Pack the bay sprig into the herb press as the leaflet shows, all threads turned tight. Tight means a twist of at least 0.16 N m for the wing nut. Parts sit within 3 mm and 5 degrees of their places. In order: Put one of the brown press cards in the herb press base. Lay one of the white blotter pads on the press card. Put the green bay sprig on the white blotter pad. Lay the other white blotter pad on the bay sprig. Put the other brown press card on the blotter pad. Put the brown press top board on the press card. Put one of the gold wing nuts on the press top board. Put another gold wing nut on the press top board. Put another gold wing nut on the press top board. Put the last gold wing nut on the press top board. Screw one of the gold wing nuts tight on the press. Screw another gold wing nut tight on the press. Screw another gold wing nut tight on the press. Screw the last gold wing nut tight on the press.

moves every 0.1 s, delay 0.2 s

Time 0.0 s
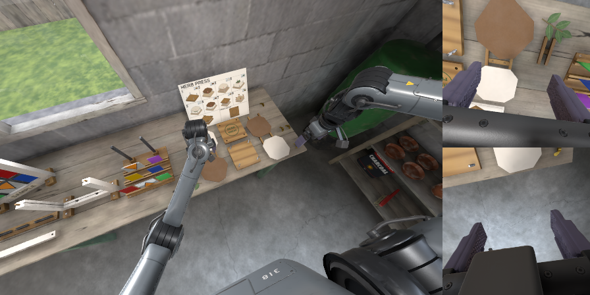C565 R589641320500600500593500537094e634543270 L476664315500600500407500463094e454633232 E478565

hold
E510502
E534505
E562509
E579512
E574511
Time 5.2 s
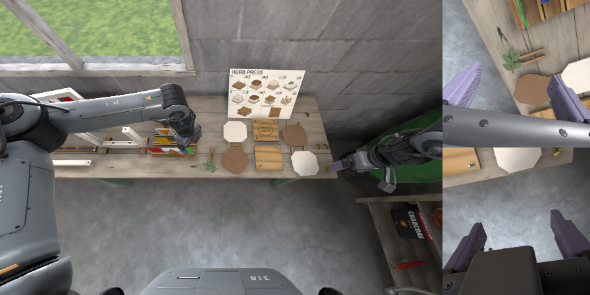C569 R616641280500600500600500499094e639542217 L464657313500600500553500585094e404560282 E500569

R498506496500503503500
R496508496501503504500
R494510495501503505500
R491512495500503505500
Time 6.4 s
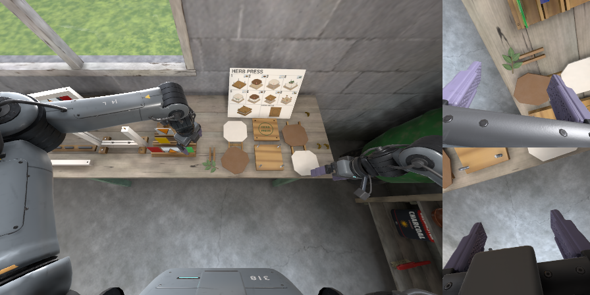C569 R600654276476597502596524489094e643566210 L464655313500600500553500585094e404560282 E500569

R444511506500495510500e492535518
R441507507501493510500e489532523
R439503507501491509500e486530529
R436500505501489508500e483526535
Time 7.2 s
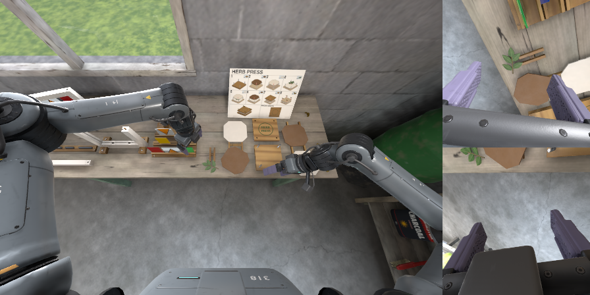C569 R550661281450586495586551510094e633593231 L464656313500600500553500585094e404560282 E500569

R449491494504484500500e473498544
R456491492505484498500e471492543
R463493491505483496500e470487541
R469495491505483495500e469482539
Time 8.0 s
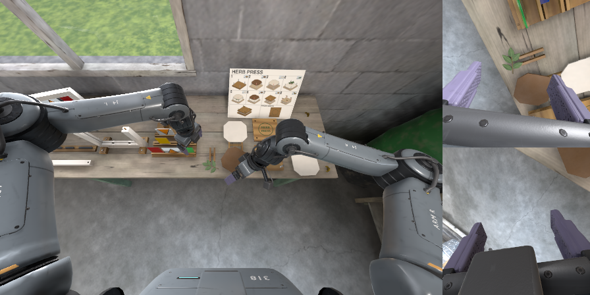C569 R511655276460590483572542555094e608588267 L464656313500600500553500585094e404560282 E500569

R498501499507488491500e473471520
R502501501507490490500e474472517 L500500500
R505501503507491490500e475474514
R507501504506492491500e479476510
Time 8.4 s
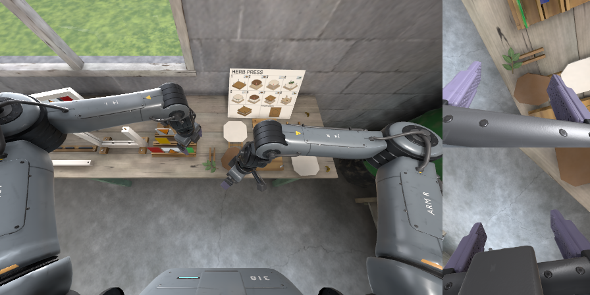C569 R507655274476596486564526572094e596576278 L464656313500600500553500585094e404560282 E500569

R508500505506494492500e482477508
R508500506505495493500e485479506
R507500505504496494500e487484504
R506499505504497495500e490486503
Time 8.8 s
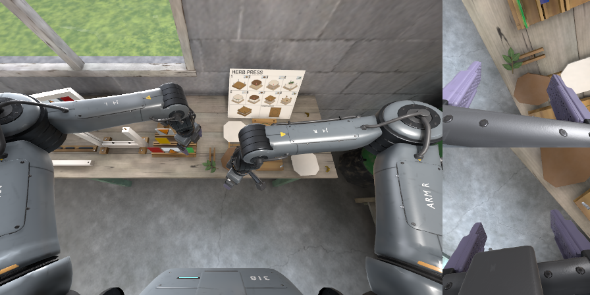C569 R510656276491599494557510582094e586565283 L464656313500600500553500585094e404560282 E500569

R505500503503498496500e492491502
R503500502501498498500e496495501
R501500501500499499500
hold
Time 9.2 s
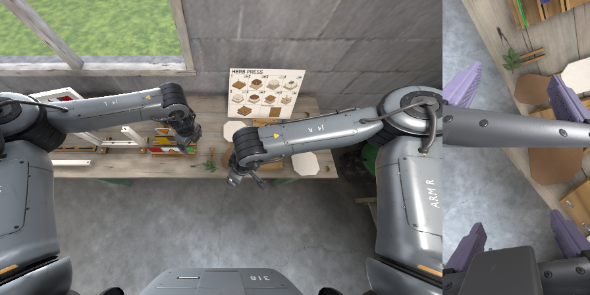C569 R513655278499600500553501585094e581559284 L464656313500600500553500585094e404560282 E500569

hold
hold
hold
B504496500
B512486500
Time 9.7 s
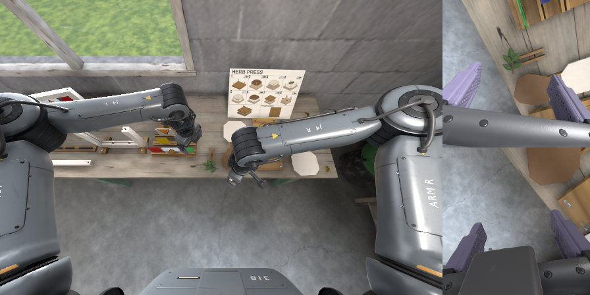C569 R513656278500600500553500585094e581559285 L464656313500600500553500585094e404560282 E500569

B521473500
B529464500
B533460500
B533461500
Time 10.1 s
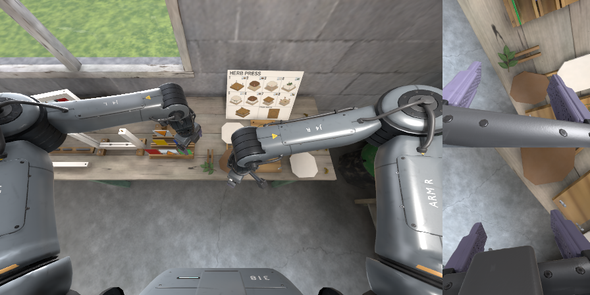C569 R513656278500600500553500585094e583559286 L464656313500600500553500585094e406560284 E500569

B528466500
B520476500
B510488501
hold
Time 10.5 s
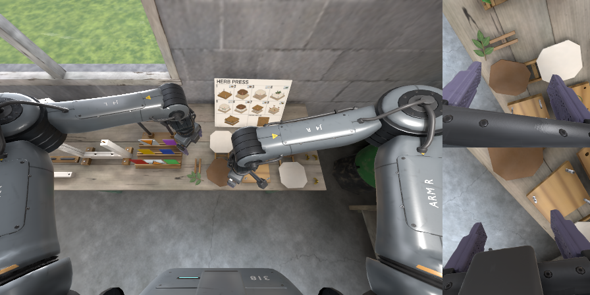C569 R514656278500600500553500585094e580559284 L465656314501600500553499585094e404560282 E500569

hold
hold
hold
hold
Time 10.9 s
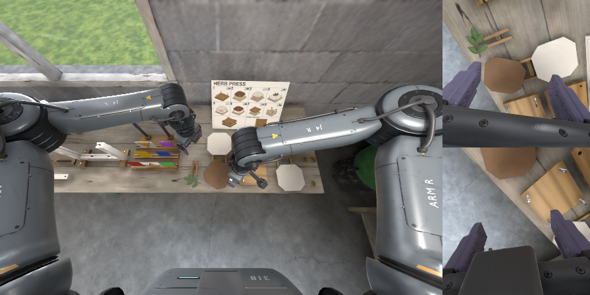C569 R513656278500600500553500585094e581559285 L464656313500600500553500585094e404560282 E500569

hold
R500501500 L500501500
R500504500e500504500 L500504500e500504500
R500510500e500510500 L500510500e500510500
R500517500e500517500 L500517500e500517500
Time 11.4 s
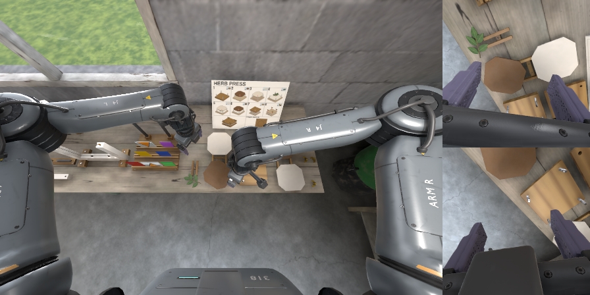C569 R513656278500600500553500585094e581559285 L464656313500600500553500585094e404560282 E500569

R500522500e500522500 L500522500e500521500
R500526499e500525500 L500526499e500524500
R500527500e500525500 L500526500e500525500
R500523500e500523500 L500523500e500523500
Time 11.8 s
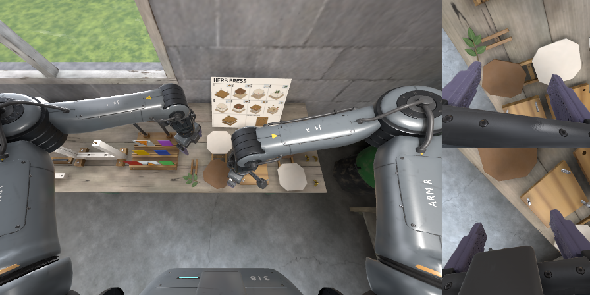C569 R513656278500600500553500585094e581559285 L464657313500600500553500585094e404560282 E500569

R500521500e500522500 L500522500e500522500
R500521500e500521500 L500522500e500522500
R500521500e500521500 L500521500e500521500
R500521500e500521500 L500521500e500521500
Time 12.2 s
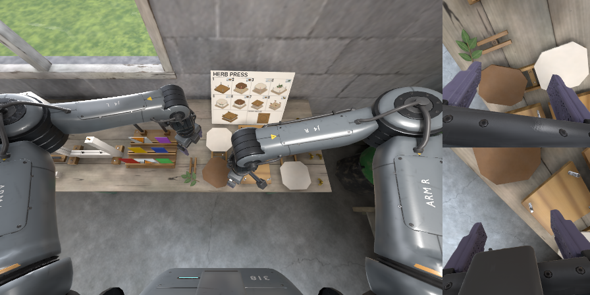C569 R513657278500600500553500585094e580560285 L464658313500600500553500585094e404561282 E500569

R500520500e500521500 L500520500e500521500
R500517500e500517500 L500517500e500518500
R500517501e500516500 L500517500e500517500
R500518500e500517500 L500518500e500517500
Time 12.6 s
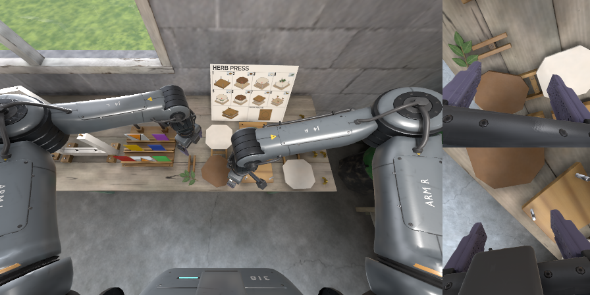C569 R513657278500600500553500585094e580560285 L464658313500600500553500585094e404561282 E500569

R500519499e500519500 L500519500e500519500
R500516500e501518500 L500516500e499517499
R500511501e501514499 L500511500e499514500
R500505500
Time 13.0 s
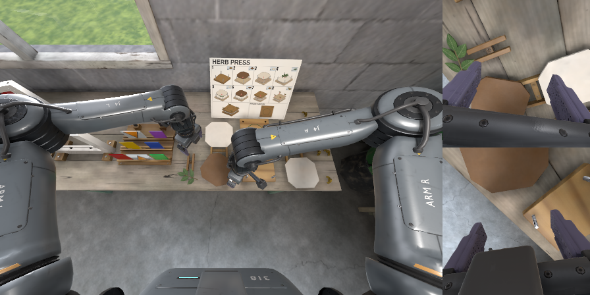C569 R513657278500600500553500585094e580560285 L464658313500600500553500585094e404561282 E500569

hold
hold
L500502500
hold
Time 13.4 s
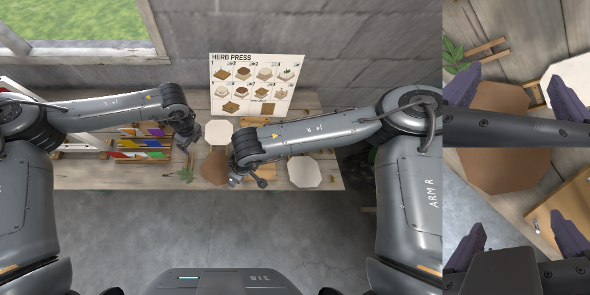C569 R513655278500600500553500585094e581559285 L464656313500600500553500585094e404560282 E500569

R500501500500500500460 L501501499500500500460
R500507500500500500460 L508507491500500500460e505497502
R501515500500500500460 L517514481500500500460e511498504
R502518499500500500460 L520516477e514505505
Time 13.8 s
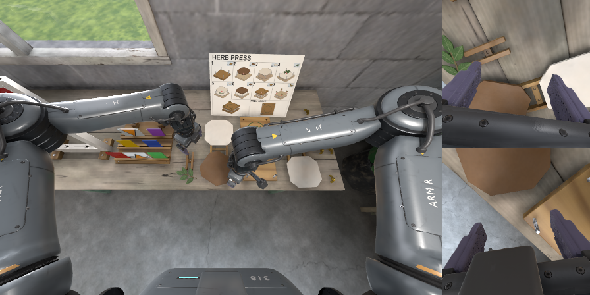C569 R513656278500600500553500585094e581559285 L465656313500600500553500585094e404560282 E500569

R501516499500500500460 L518515479500500500460e512507505
R500511500500500500460 L512510487500500500460e509507503
R500506500500500500460 L505505495500500500460
R500502500500500500460 L501502498500500500460
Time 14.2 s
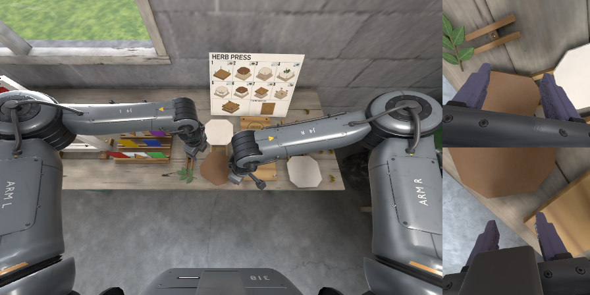C569 R514663278500600500553500585054e580564285 L472663305500600500553500585063e409562284 E500569

L500499500500500500460
hold
hold
R500500499
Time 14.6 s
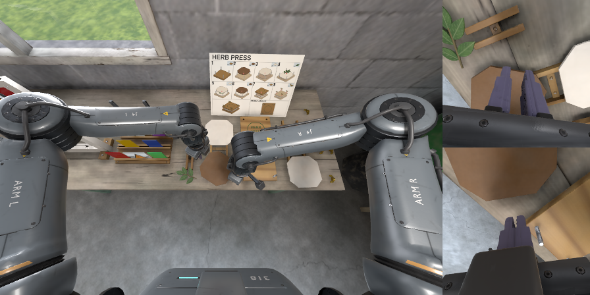C569 R514664278500600500553500585000e580564285 L473664303500600500553500585011e410562285 E500569

hold
hold
R497510500500501500500 L499510500
R495521500 L498521500500501500500
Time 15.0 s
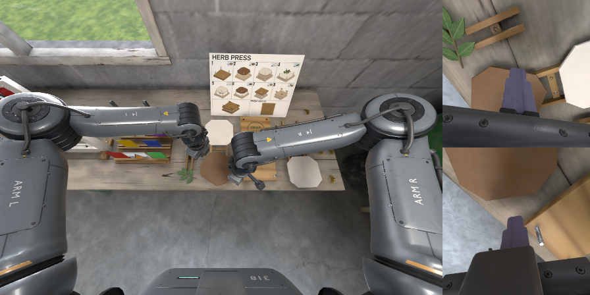C569 R514664278500600500553500585000e580564285 L473664303500600500553500585000e410563285 E500569

R495525500501501500500 L498525499
R496523500501501500500 L499524499500501500500
R498518500 L500518500
R499513501 L500512500
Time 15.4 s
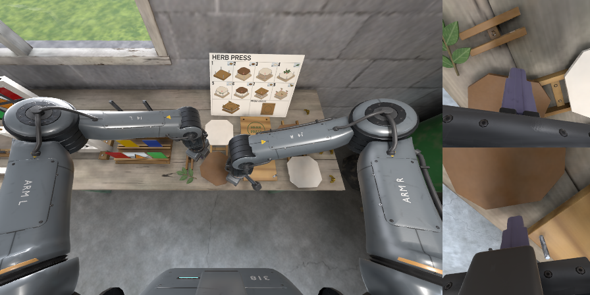C569 R512670278500600500554500584000e577570285 L473670303500600500554500584000e411567285 E500569

R497506502 L503506499
R495502503 L505502496
R496500502 L504500497
R496500502500500501500
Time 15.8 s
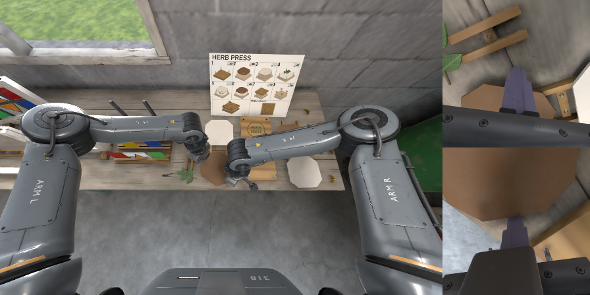C569 R511677278500600500554500584000e575574285 L473677303500600500554500584000e412571285 E500569

hold
hold
R497489502 L503489498
R497477502e502483501 L504477498e497485500
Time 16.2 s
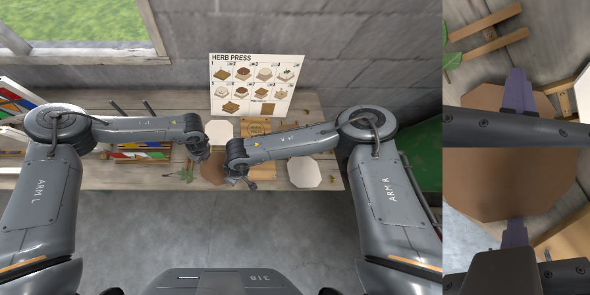C569 R511677278501600500554500584000e575574286 L473677302499600501554500584000e413571285 E500569

R499466503e505475501 L505466499e497478501
R503461504501499501500e504485499 L508462498499499499500e498477499
R517466508501494501500e525475494 L519467496499494498500
R532476511500490502500e537475488 L531477494499490499500
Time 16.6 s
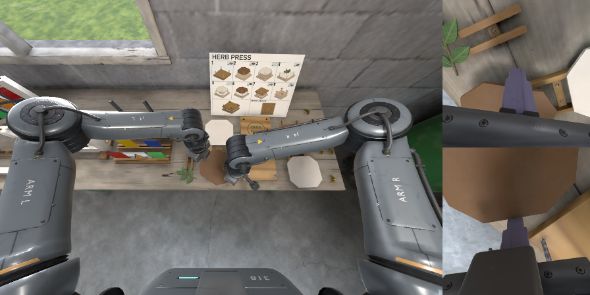C569 R511668279501600500554500584000e576567286 L474668302499600501554500584000e412565285 E500569

R544487515500487501500e544481483 L542488493499488499500e533489508
R548495516500486501500 L546496492499486499500e540492507
R548498517501485502500 L547498493499485499500e540500506
R549500517501484502500 L549500491499484498500e541506503
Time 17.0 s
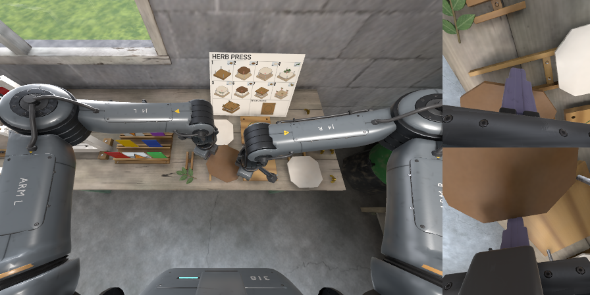C569 R522658281501600499545500589000e590558281 L482658301499600501545500589000e420558287 E500569

R549499517501484501500 L551499491500484498500e546498500
R548499517501484501500 L551499492500485499500e547499498
R544499517500485501500 L549499493500486498500e542505496
R538500514500487501500 L544500493500487498500e536507495
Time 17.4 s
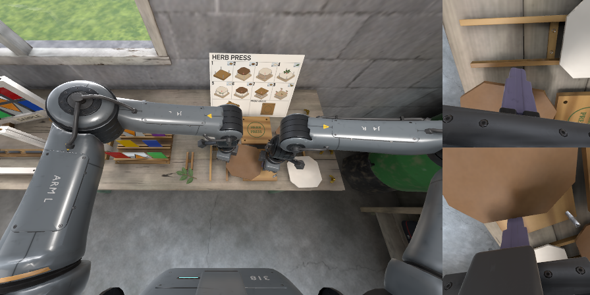C569 R547658289501600500520500598000e609556270 L503658298499600500520500598000e438559288 E500569

R522502509501491501500 L530502495500491498500
R509504505 L517504497500496498500
R500505502500498502500 L508505499
R498503501 L506503499500499499500
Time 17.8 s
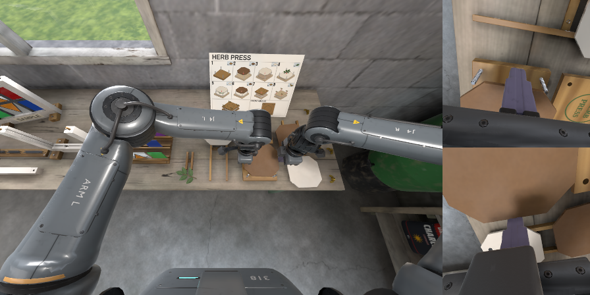C569 R563658294501600500503500600000e619555261 L519658296499600500503500600000e453561286 E500569

R498501501
hold
hold
R495503500 L503503499
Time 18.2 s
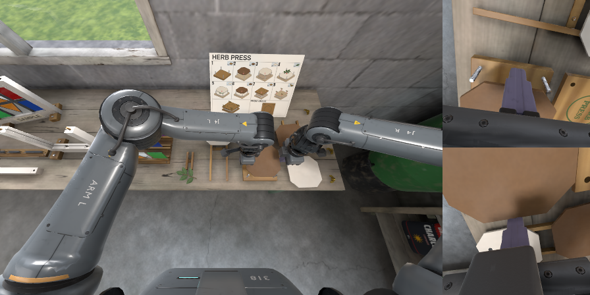C569 R565660295501600499501501600000e620556261 L521660295498600500500500600000e455562286 E500569

R495507499 L502507498
R495509499 L503509498
R496512499 L503511498
R496518500 L504518499
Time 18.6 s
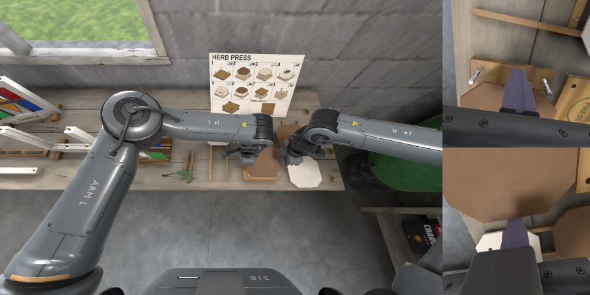C569 R565661295501600500501500600000e619557261 L521661295498600500500500600000e455563286 E500569

R496524500 L504524499
R496523499 L504523499
R496518500 L504518499500500498500
R496510501 L504510500
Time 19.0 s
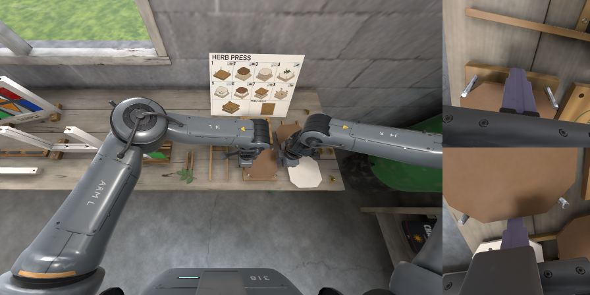C569 R565668295501600500501500600000e618562263 L520668295499600500500500600000e456568286 E500569

hold
hold
hold
hold
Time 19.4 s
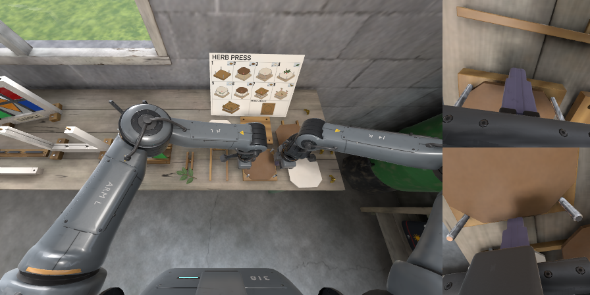C569 R565675295501600500501500600000e617564264 L520675295499600500500500600000e457572285 E500569

hold
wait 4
R500499500 L501499499
R503497500 L498497499
R503485500 L496485501
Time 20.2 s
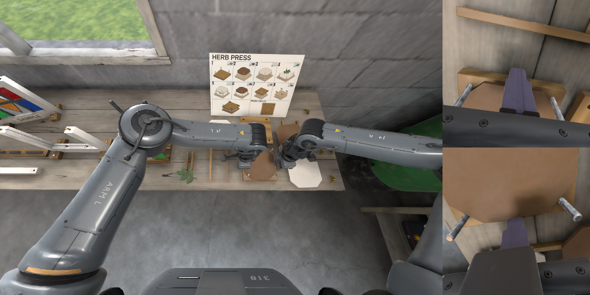C569 R565675295501600500501500600000e617564264 L520675295499600500500500600000e457572285 E500569

R499473503e503485496 L495473503
R489472512e493483506 L486472512e484477504
R479479521 L476479521
R467491530 L465491530
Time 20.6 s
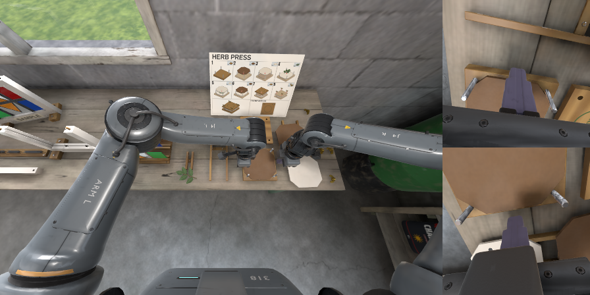C569 R565667296499600500500500600000e619561262 L518667296500600500500500600000e453567286 E500569

R461501535 L460501535
R458504537500499500500 L458504537
R458504538 L458504538
R459505538e451505524 L458504538
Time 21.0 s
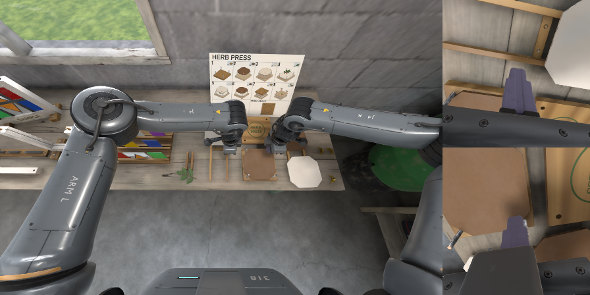C569 R550664310499600500500500600000e607559272 L503664309500600500500500600000e442563288 E500569

R459504538e448505521 L458504537e482498499
R459503538e446508517 L458505537500499500500
R460504537e445508514 L460504537
R467505530e452509509 L466505530
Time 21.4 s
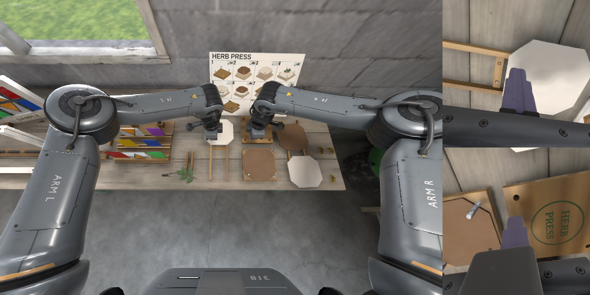C569 R534665324500600499500501600000e585561283 L487665324500600500500500600000e432562288 E500569

R475502522e463508504 L475502522
R487501513 L487502512
R495501506 L495501505
hold
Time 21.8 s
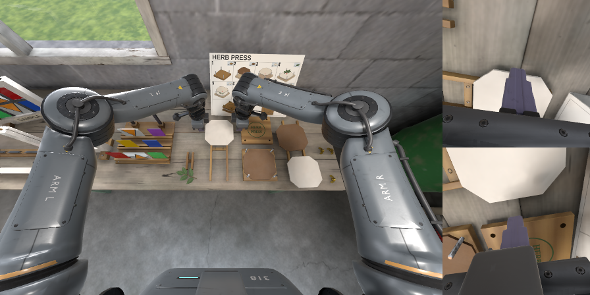C569 R519667338499600499500501600000e564565288 L472667337500600500499500600000e428563288 E500569

L500500500
hold
hold
R499512499 L502512500500501500500
R497523498500501499500 L502523500
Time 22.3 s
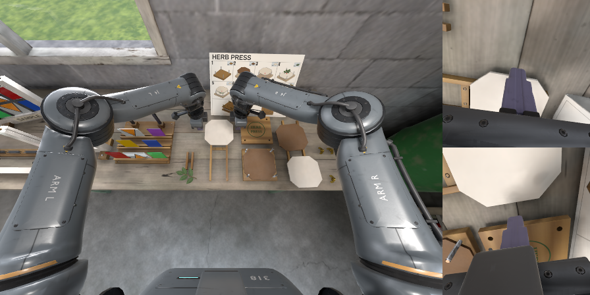C569 R518667339499600500500500600000e561566288 L470667339500600500499500600000e428563288 E500569

R498524497 L502524498
R498517499 L501516500
R497508500 L504508501
R494502500 L506502501
